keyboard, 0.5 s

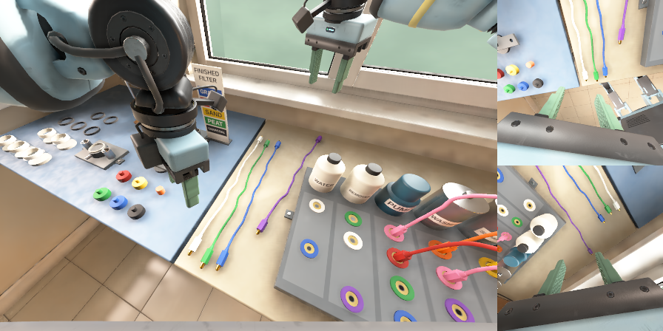R 182 159 412, 13 99 10, -61 0 79, 56. L -116 243 168, -13 99 -10, 65 0 -76, 56. Base. Head 0 48. Camera 436, 0 74 67, 100 0 0

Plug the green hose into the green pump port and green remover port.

R> a51 f32 w44 i7 q9 l8 L> d3 f20 s31 k7 q8 j7
